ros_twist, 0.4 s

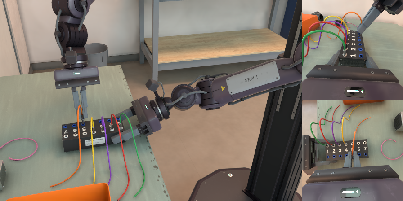R 601 -193 74, 16 45 -88, 94 -34 0, 4. L 535 -145 22, 88 -32 -35, -34 -94 0, 70. Base. Camera 847 471 550, -49 -69 -53, -82 57 1

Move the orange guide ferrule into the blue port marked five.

right_twist: {linear: {x: 0.001, y: 0.001, z: -0.024}, angular: {x: 0.00, y: 0.00, z: 0.00}}
right_gripper: {position: 0.000}
left_twist: {linear: {x: 0.000, y: 0.000, z: 0.000}, angular: {x: 0.00, y: 0.00, z: 0.00}}
left_gripper: {position: 0.055}
cmd_vel: {linear: {x: 0.000, y: 0.000}, angular: {z: 0.000}}
